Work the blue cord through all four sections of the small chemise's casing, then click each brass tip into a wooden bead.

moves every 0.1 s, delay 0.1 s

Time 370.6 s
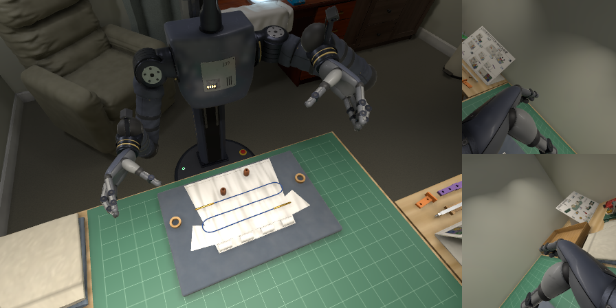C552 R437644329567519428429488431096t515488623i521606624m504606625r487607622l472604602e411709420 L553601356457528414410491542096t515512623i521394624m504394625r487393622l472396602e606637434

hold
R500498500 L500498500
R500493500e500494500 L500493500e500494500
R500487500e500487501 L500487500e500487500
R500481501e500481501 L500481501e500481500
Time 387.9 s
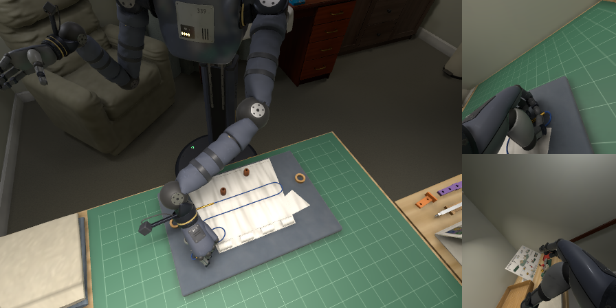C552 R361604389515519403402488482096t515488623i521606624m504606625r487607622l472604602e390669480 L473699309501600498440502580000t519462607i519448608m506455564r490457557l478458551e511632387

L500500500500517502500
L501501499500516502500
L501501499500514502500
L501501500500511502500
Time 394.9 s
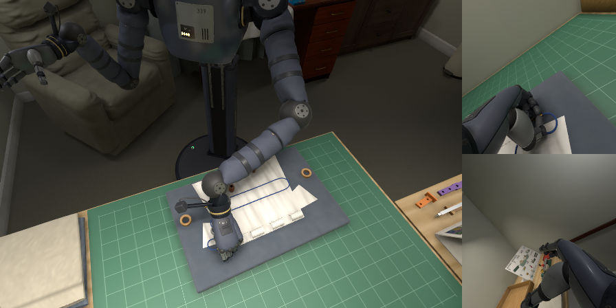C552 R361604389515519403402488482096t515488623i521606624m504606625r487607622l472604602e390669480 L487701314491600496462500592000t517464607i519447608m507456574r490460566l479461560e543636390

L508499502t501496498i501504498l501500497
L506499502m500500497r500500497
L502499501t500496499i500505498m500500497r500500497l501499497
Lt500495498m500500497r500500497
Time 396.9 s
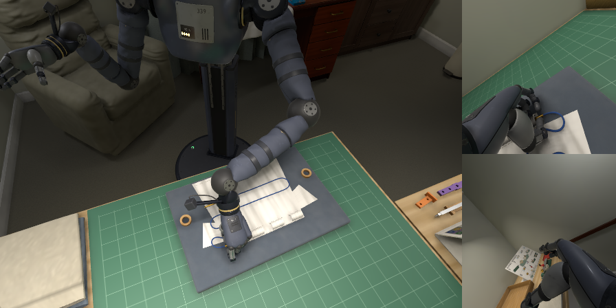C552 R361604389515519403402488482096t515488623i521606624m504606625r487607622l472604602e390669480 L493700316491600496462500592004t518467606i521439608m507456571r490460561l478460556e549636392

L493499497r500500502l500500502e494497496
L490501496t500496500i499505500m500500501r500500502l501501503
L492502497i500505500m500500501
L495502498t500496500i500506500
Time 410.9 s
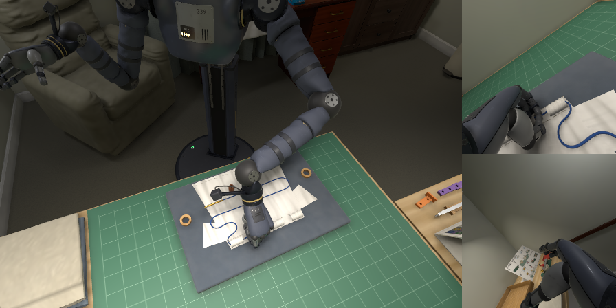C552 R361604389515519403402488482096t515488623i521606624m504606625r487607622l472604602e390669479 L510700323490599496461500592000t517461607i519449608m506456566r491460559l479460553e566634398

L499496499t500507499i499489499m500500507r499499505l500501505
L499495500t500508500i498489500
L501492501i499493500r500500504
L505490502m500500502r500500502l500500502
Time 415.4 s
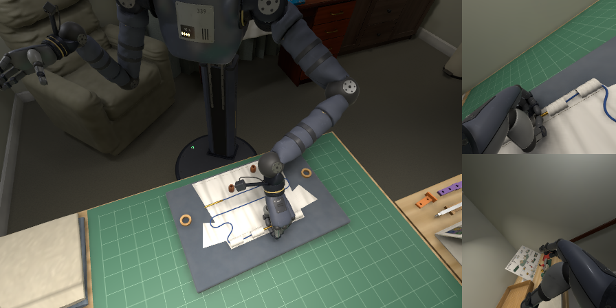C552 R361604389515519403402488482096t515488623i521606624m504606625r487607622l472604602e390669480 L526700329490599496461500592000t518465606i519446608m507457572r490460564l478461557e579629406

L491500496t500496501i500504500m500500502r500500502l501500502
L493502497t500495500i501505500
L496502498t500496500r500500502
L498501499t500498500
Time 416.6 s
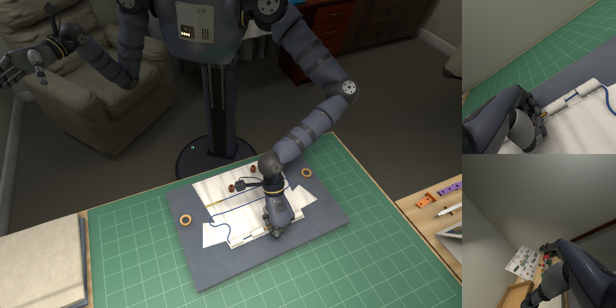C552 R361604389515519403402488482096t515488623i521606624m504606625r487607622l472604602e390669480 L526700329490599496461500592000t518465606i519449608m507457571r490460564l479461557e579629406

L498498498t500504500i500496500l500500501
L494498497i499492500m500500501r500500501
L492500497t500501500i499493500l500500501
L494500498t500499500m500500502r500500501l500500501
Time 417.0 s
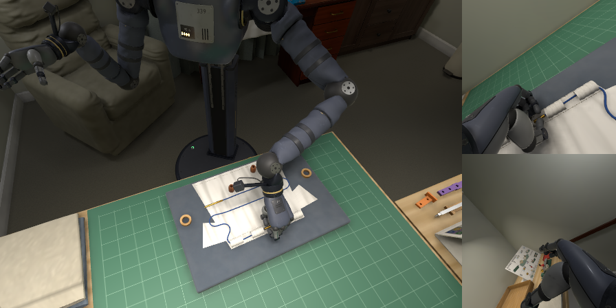C552 R361604389515519403402488483096t515488623i521606624m504606625r487607622l472604602e390669480 L524700328490599496461500592004t518469606i519443608m507457572r490460565l479461558e578629405

Lr500500501
L500500500
hold
Lt500496500i500504500
L499501500i500505500
L497502499
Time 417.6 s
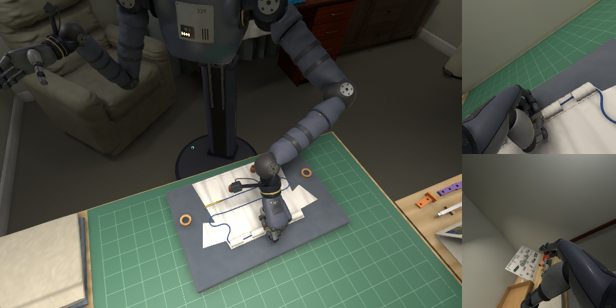C552 R361604389515519403402488482096t515488623i521606624m504606625r487607622l472604602e390669480 L523700328490599496461500592004t518467606i518440608m507457574r490460566l478461559e577630405

L498502499t500498500i501505500
Li501505500
Lt500498501
L501500501t500501500i500501499
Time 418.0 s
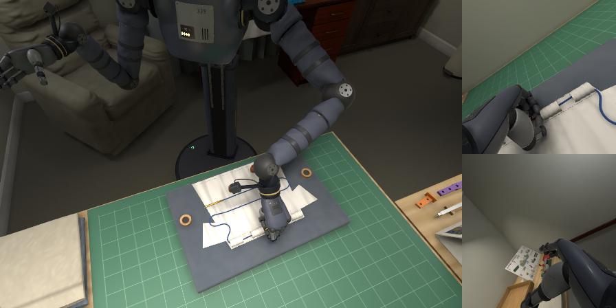C552 R361604389515519403402488482096t515488623i521606624m504606625r487607622l472604602e390669480 L523701328490599496461500592000t518463606i519446608m507457574r490460566l478461559e576630404

L505500503t500499499i500502498m499500499r500500499l501500499
L510500505m500500498r500500498e508493503
L509499504t500499500i500501500m500500499r500500499l500500499
Lt500500501i500499501m500500501r500500501l499500501
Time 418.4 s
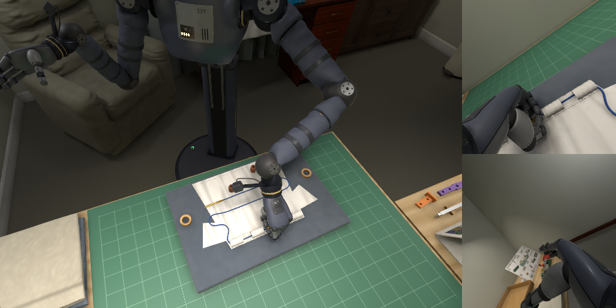C552 R361605389515519403402488482096t515488623i521606624m504606625r487607622l472604602e390669480 L525701329491599496461500592000t518463606i519447607m506456573r490460565l479461559e578629405

L500499500t500502501i500497501
L498498499t500504501i500496500m500500501l500500501
L495498497t500505500i499493500
L492500496t500495500i500505500l501500500
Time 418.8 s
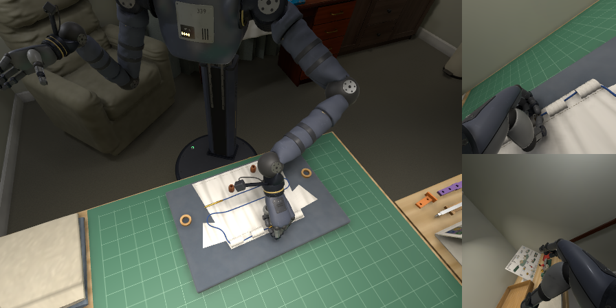C552 R361604389515519403402488483096t515488623i521606624m504606625r487607622l472604602e390669480 L525700329490599496461500592000t518465607i519445608m506457574r490460566l478461559e579628405

L493501497t500495500i500505500
L495502498t500496500
Lt500497499i501503499
L499501500t500497499i501505498
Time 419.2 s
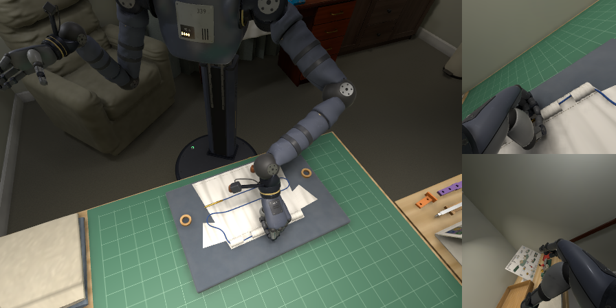C552 R361604389515519403402488483096t515488623i521606624m504606625r487607622l472604602e390669480 L523700328491599496461500592000t518462607i519447608m507457574r490460566l479461559e577630404

hold
L501500501t500496500
L505500503t500498499i500502499
L510499505t500497498i500504498
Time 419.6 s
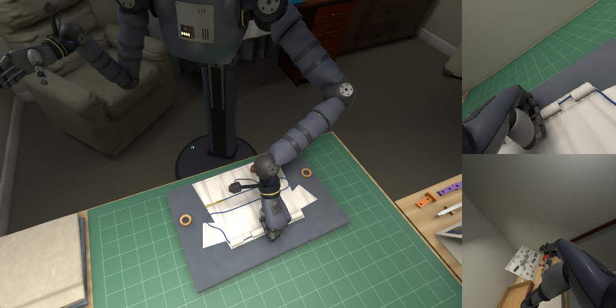C552 R361604389515519403402488482096t515488623i521606624m504606625r487607622l472604602e390669480 L523700328490599496461500592000t518461607i519448608m507457574r490460566l479461559e577630404

L509499504t500500498i500500498
L504498502t500504499i499494499
L501497500t500507501i499489500
L500495499t500508501i499490500
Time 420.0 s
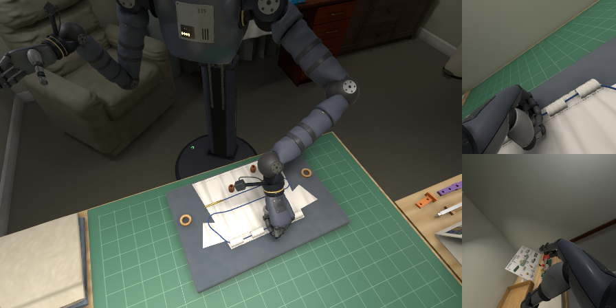C552 R361604389515519403402488482096t515488623i521606624m504606625r487607622l472604602e390669480 L526700329490599496461500592000t518462606i519447607m507457574r490460566l479461559e579628406

L501492500t500505500
L505490502
L513492506
L521495510
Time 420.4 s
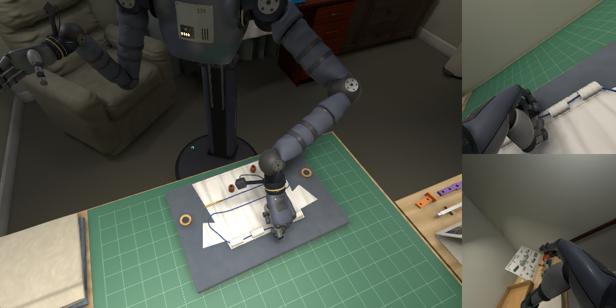C552 R361604389515519403402488482096t515488623i521606624m504606625r487607622l472604602e390669480 L527697330491599496461500592007t518469606i518438607m507457574r490460566l479461559e581627406

L526499512
L525502511
L517507507
L508509503
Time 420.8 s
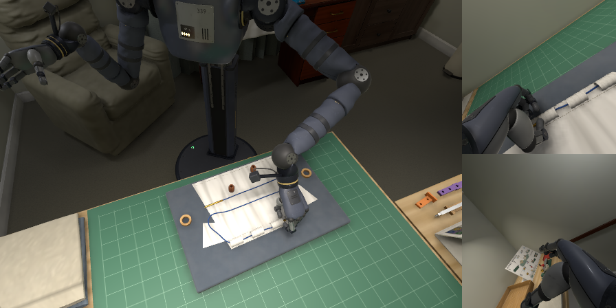C552 R361604389515519403402488482096t515488623i521606624m504606625r487607622l472604602e390669480 L537696334491599496461500592007t518469606i518437607m507457574r490460566l479461559e588622412

L503506501
hold
L500500501
hold
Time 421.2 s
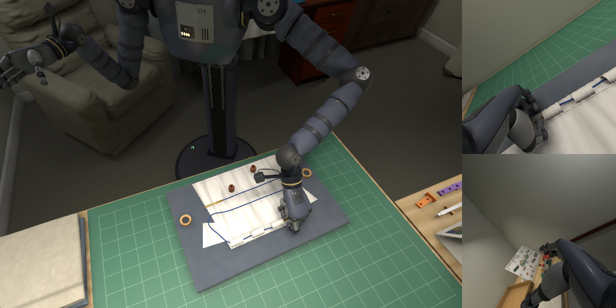C552 R361605389515519403402488482096t515488623i521606624m504606625r487607622l472604602e390669480 L539699335490599496461500592007t518469606i518437607m507457574r490460566l479461559e589622413

hold
L500503500
L499505501t500496500i500504500
L499504501t500495500
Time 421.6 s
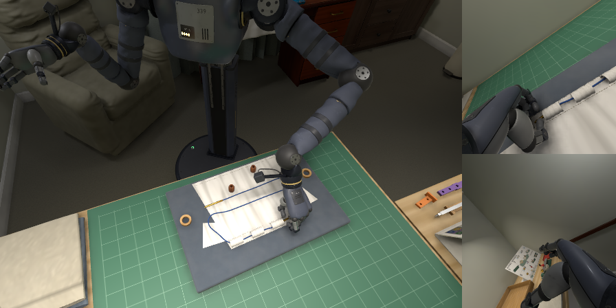C552 R361604389515519403402488482096t515488623i521606624m504606625r487607622l472604602e390669480 L539699335490599496461500592007t518469606i518437607m507457574r490460566l479461559e589622413

L499502501i500505500
L499501500i501505500
L499501500i501505500
Lt500499500i501505500
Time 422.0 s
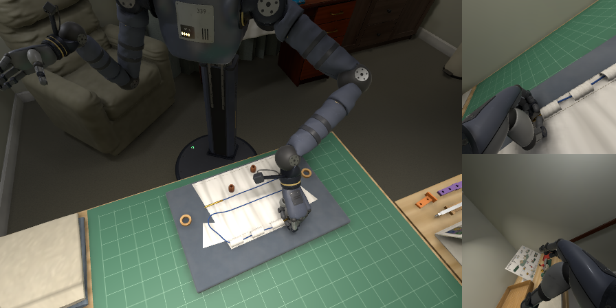C552 R361604389515519403402488482096t515488623i521606624m504606625r487607622l472604602e390669480 L539700335490599496461500592000t518464606i518442608m507457574r490460566l479461559e588623413

L499501500t500498500i500505500
L500501500t500497500
L501500501t500501499i500501499
L506500502t501498498i501503498m500500499r500500499l500500499
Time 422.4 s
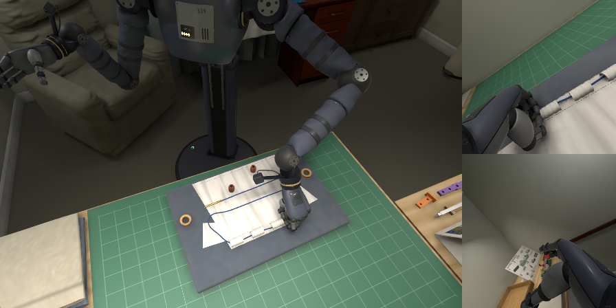C552 R361604389515519403402488482096t515488623i521606624m504606625r487607622l472604602e390669480 L538701335490599496461500592000t517463607i519447608m507457574r490460566l479461559e588623413

L511500503t500498498m500500498r500500498
L509499502t500499500i500501500m500500499r500500499
L504499501t500500501i500499501m500500501r500500501l500500501
L500498500t500502501i499497501l500500501
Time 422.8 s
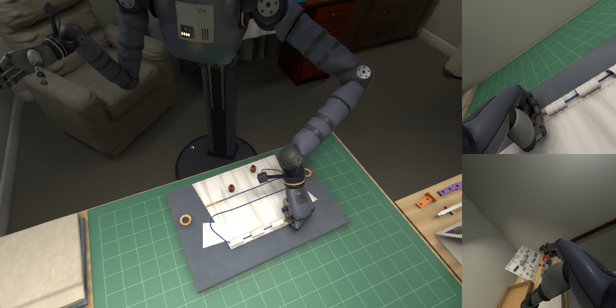C552 R361604389515519403402488482096t515488623i521606624m504606625r487607622l472604602e390669480 L542701336490599496461500592000t518464606i519447608m507457572r490460564l479461558e590622414

L498498499t500504501i499496500
L495499498t500505500i499493500
L492500497t500494499i501504499
L492501497t500495500i501505500
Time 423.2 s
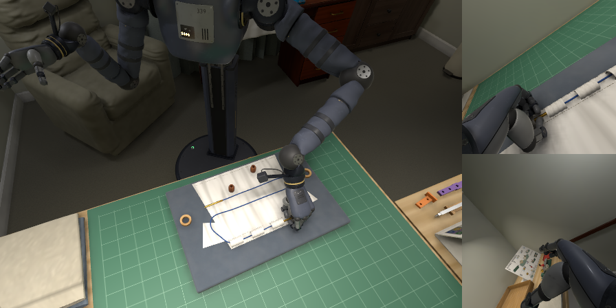C552 R361604389515519403402488482096t515488623i521606624m504606625r487607622l472604602e390669480 L541700336490599496461500592002t518467607i518443608m507457574r490460566l478461559e589622414

L495502498t500496500
L498502499t500501500i500501500
Lt500499498i500503498
L500502500t501496497i501505496m500500497r500500497l501499498
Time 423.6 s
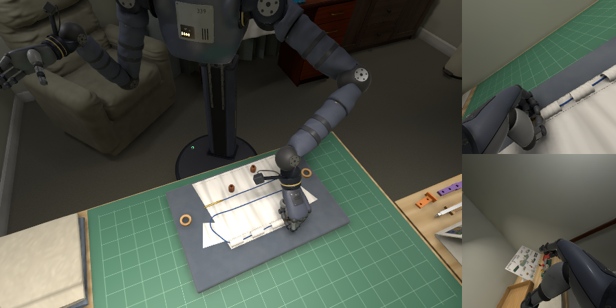C552 R361604389515519403402488482096t515488623i521606624m504606625r487607622l472604602e390669480 L539700335491599496461500592000t517463607i519447609m507457574r490460566l478461559e588623413

L501501501t501495497i501506496
L506500503i501505497m500500497l501499497
L510499504t500496498i500504498r500500498
L509499504t500499499i500501499m500500501r500500501l500500501
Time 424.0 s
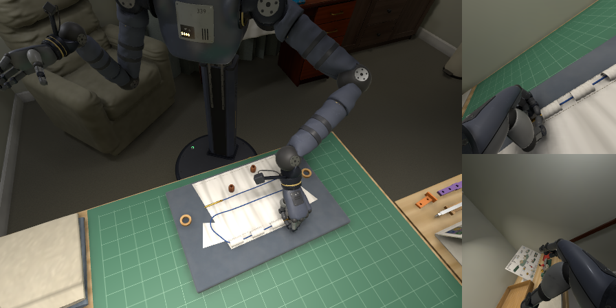C552 R361605389515519403402488482096t515488623i521606624m504606625r487607622l472604602e390669480 L540701335490599496461500592000t518463606i519447608m507456571r490460563l479460557e589623413

L504499502t500501500i500499500
L500498500t500502500i500498500e500496497
L498498498t500504500i500496500
L494499497t500504501i499493500m500500501
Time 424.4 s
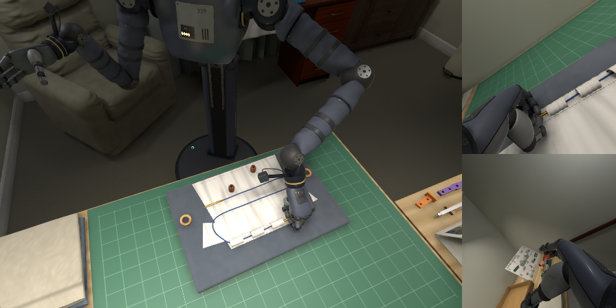C552 R361604389515519403402488483096t515488623i521606624m504606625r487607622l472604602e390669480 L542700336490599496461500592000t517464606i519447608m507456572r490460564l479460558e590621414

L492500497t500496501i500504500m499500502r500500502l500501501
L493501497t500496500i500505500
L495502498t500496500i500505500
Lt500497500i500503500m500500501l500500501
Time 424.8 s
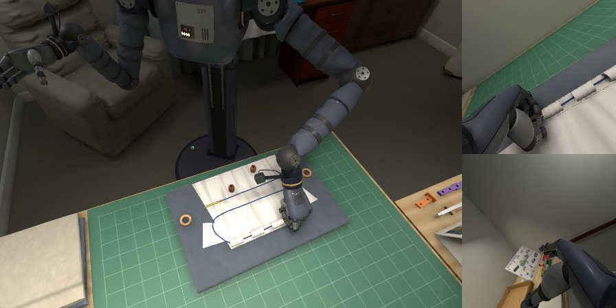C552 R361604389515519403402488482096t515488623i521606624m504606625r487607622l472604602e390669480 L539700335490599496461500592000t517464607i519446608m506457573r490460566l479461559e588622412

L499502500t501500499i501502499
L500501500t501497498i501505497m500500498r500500498l500499498
L501501501t501495496i501507495m500500497r500500497l501500497
L506500503t501495497i501506496l501499497
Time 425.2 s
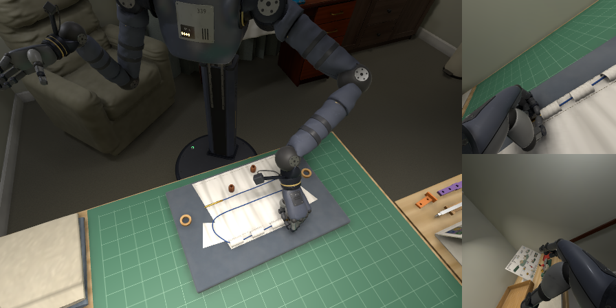C552 R361604389515519403402488482096t515488623i521606624m504606625r487607622l472604602e390669480 L539701335490599496461500592000t518463606i519447608m506457574r490460566l478461559e588623412

L510499504t501497499i501504498m500500498
L509499504t500499500i500501500m500500501r500500501l500500501
L504499502t500501500i500499500m500500502r500500502
L500499500t500502500i500497500
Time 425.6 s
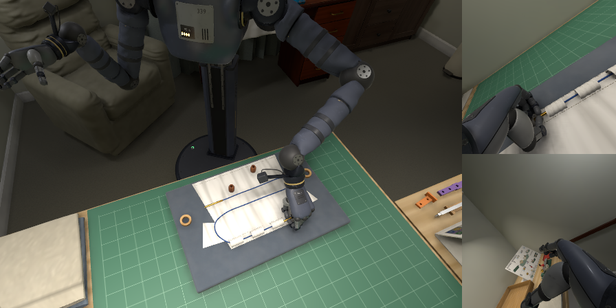C552 R361604389515519403402488482096t515488623i521606624m504606625r487607622l472604602e390669480 L542700336490599496461500592000t518464606i519448608m506457571r490460563l479460557e590621414

L498498498t500504500i500496500
L494498497t500505501i499493500l500500501
L492500497t500502500i499494500m500500501
L494501498r500500501l500500501
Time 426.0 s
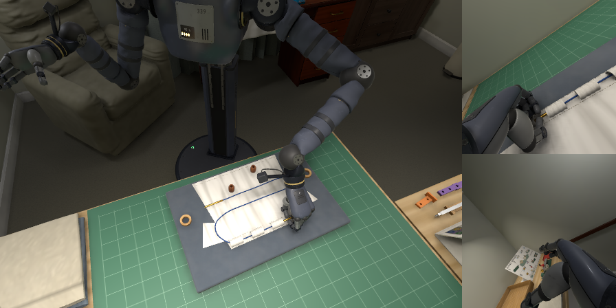C552 R361604389515519403402488483096t515488623i521606624m504606625r487607622l472604602e390669480 L541700336490599496461500592002t518467606i519444608m506457573r490460565l479461558e589621413

Lt500499500
hold
hold
L499500500t500495500i500505500
L497501499
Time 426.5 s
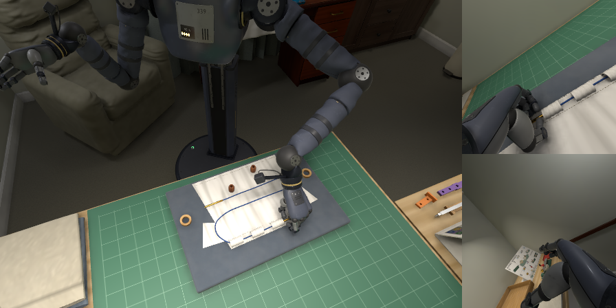C552 R361604389515519403402488482096t515488623i521606624m504606625r487607622l472604602e390669480 L539700335490599496461500592004t518467606i518440608m506457574r490460566l479461559e588622413

L498502499i501505500
Li501505500
Lt500504500i501505500
L501501501t500502499i500502498
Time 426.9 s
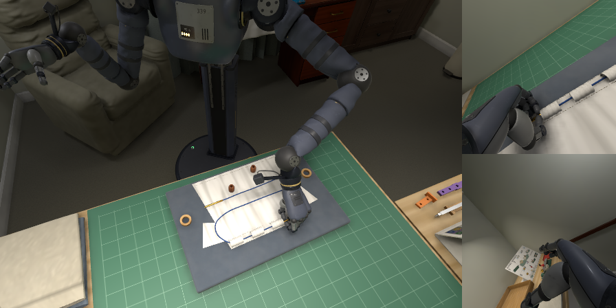C552 R361604389515519403402488482096t515488623i521606624m504606625r487607622l472604602e390669480 L539701335490599496461500592000t518463606i519445608m506457574r490460566l479461559e588623412

L505500503t500499498i500502497m500500498r500500498l500500499
L510499504i500501498l500500498
L509498503t500499500i500499500l500500499
Lt500502501i499495501m500500501r500500501l501500501
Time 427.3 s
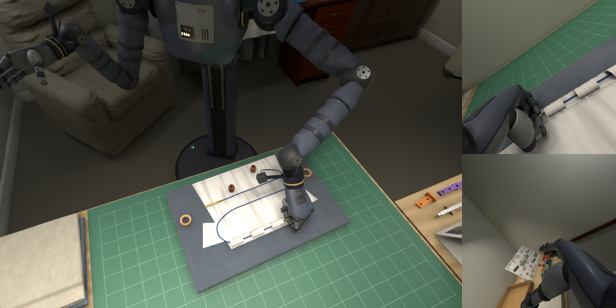C552 R361604389515519403402488482096t515488623i521606624m504606625r487607622l472604602e390669480 L542700336491599496461500592000t518464605i519447607m506457572r491460564l478461558e589622413

L500499500t500503501i499493501m500500502l500500502
L498499499i499493501
L494499498l500500501
L491500497t500496500i500504500
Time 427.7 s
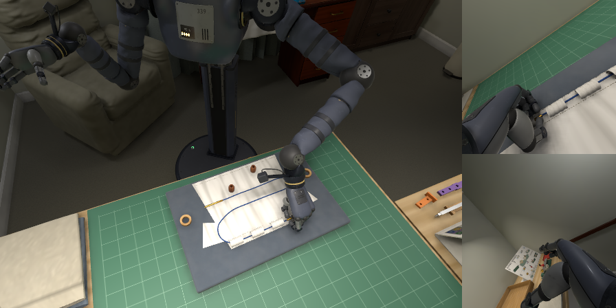C552 R361604389515519403402488482096t515488623i521606624m504606625r487607622l472604602e390669480 L541700336490599496461500592003t517466606i518440608m506457574r491460565l478461559e590621414

L493501497
L496501498
L498501499t500497500i501505500
L499501499i501505500
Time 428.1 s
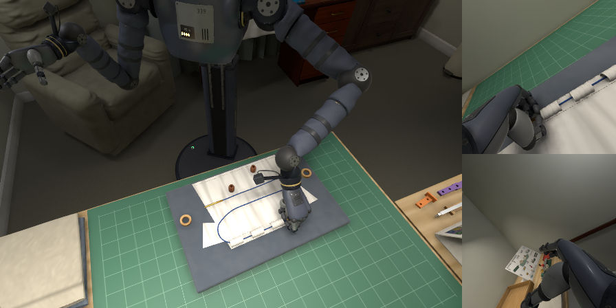C552 R361604389515519403402488482096t515488623i521606624m504606625r487607622l472604602e390669480 L539701335490599496461500592000t517462606i519444608m506457574r491460566l479461560e588623412

L500501500
L501500501t500497500i500505499
L505500503t500496500i500505499
L510499505t500503500i499494500
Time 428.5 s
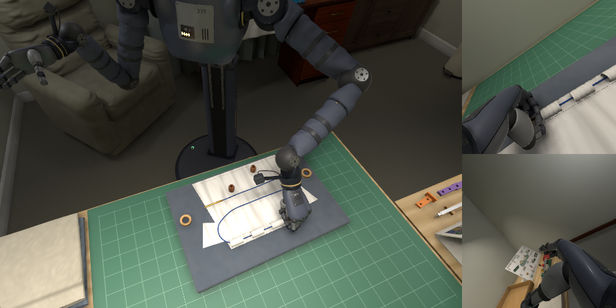C552 R361604389515519403402488482096t515488623i521606624m504606625r487607622l472604602e390669480 L539701335490599496461500592000t517461607i519448608m506457574r491460566l479461560e588623412

L509499504t500510501i498487499
L504499502t500512500i498485498
L500497500t500507500i499492499
L500494500500500499500t500501499i500499500
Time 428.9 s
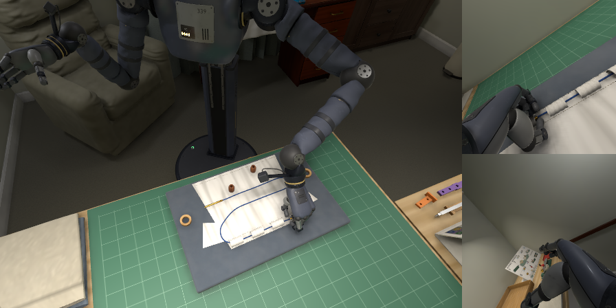C552 R361604389515519403402488482096t515488623i521606624m504606625r487607622l472604602e390669480 L542700336490599496461500592009t517470607i518435607m506457574r491460566l479461560e590621414

L501491500t500498499
L505490502i500502500
L514492506
L521496510i500501500
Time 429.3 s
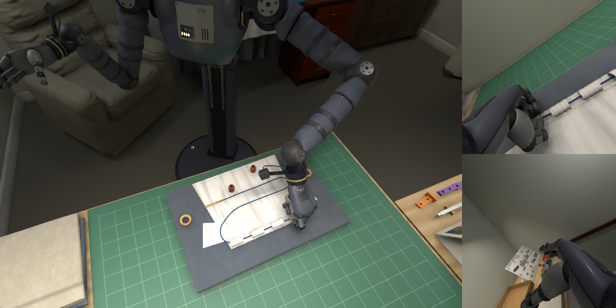C552 R361604389515519403402488482096t515488623i521606624m504606625r487607622l472604602e390669480 L543696337491600496461500592008t517469606i518436608m506457574r491460566l479461560e591619415

L526499511
L525502511
L517506508
L508509504
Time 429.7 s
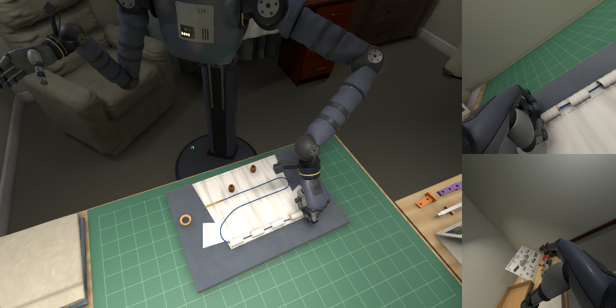C552 R361604389515519403402488482096t515488623i521606624m504606625r487607622l472604602e390669480 L554697341491600496461500592007t517469606i518437608m506457574r491460566l479461560e597613420

L503507501
hold
hold
hold
L500503500
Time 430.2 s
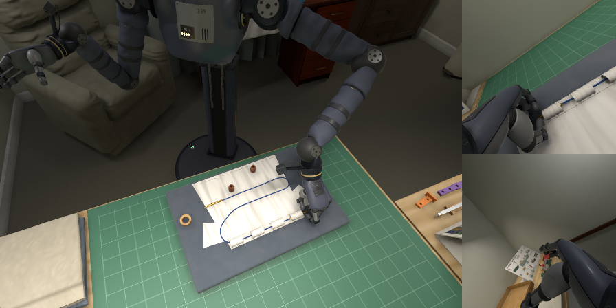C552 R361604389515519403402488482096t515488623i521606624m504606625r487607622l472604602e390669480 L555699342491600496461500592007t517469606i518437608m506457574r491460566l479461560e597613421

L500505499t500497500i500504500
L500505499t500496500i500505500
hold
L499501500t500497500i500505500
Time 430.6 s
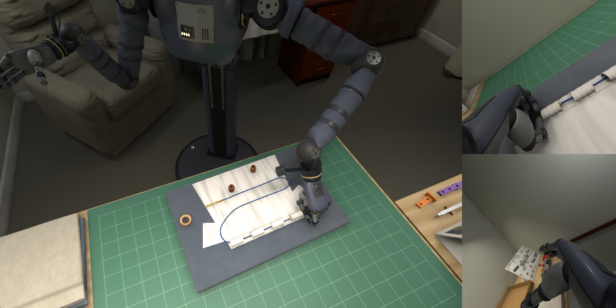C552 R361604389515519403402488482096t515488623i521606624m504606625r487607622l472604602e390669480 L555701341491600496461500592003t517466606i518440608m506457574r491460566l479461560e597614420

L499501500i500505500
Lt500498500i500505500
Lt500498500i500505500
Lt500497500
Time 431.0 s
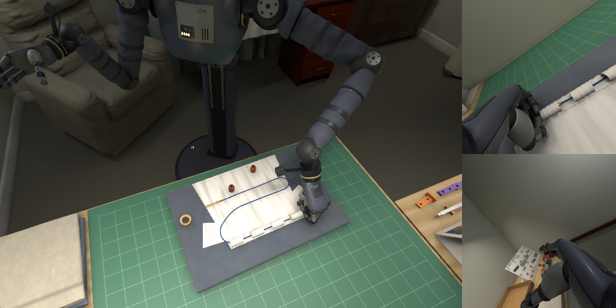C552 R361604389515519403402488482096t515488623i521606624m504606625r487607622l472604602e390669480 L555701341491600496461500592000t517464606i519445608m506457574r491460566l479461560e596615420

L501500501t500501500i500501500
L504500503t501499498i501502498m500500499l500500499
L508499504t501498498i501503498m500500497r499500498l500500497
L513498506t501496498i501504498r500500497
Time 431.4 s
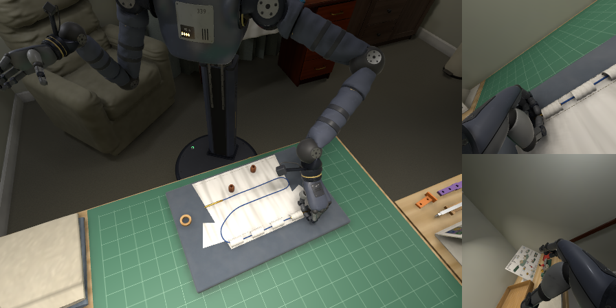C552 R361604389515519403402488482096t515488623i521606624m504606625r487607622l472604602e390669480 L556701342491600496461500592000t517464606i519447608m507457574r491460566l479461560e597614421

L517498508m500500497
L522499510t500495498i500505498m500500497r500500497l501499498
L525499511i501505497m500500497r500500497l501499498
L530499513t500494498i501506497m500500497l501499498
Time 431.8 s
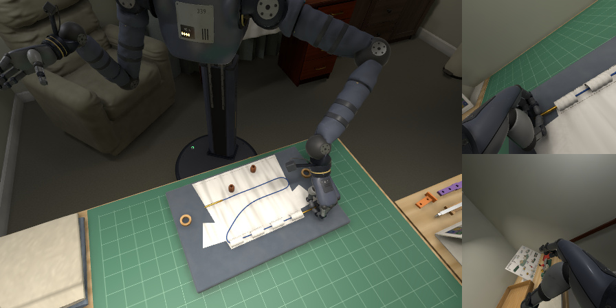C552 R361604389515519403402488482096t515488623i521606624m504606625r487607622l472604602e390669480 L564700346491600496461500592000t518463606i519447608m507457569r490460562l479460556e600609424

L533500514500501501500t500493497i501507496m500500497r500499497l500500498
L535500515t500493497m500500497l500500498
L534500515499500502500t501492496i502508495m500500497r500499497l500500498
L531501514498499504500
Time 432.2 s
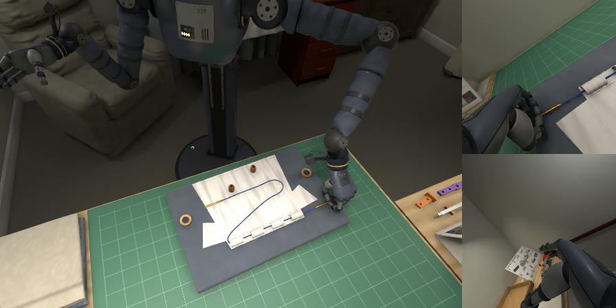C552 R361604389515519403402488482096t515488623i521606624m504606625r487607622l472604602e390669480 L579700351490599496462500592000t518463606i519447608m507457566r490459559l479460553e603601429

L527503512498500505500m500499498l500499498
L521506509498500504500r499499499
L515510506499500503500
L509510504499500503500
